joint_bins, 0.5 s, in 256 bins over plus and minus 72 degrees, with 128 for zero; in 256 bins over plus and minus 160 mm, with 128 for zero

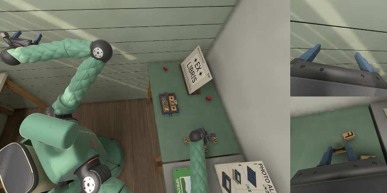R joints 116 69 -122 112 -131 65 80, 828 -519 914, 66 -31 -68, -42 -91 0, 41. L joints 129 -7 54 142 122 95 -106, 241 669 1345, 67 74 -7, 73 -67 -10, 110. Torso joints 511. Base. Camera 298 -349 1947, 32 33 -89, 76 -65 4

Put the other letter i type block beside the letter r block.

131 124 132 136 137 117 107 73 128 128 128 128 128 128 128 255 128 128 128 128
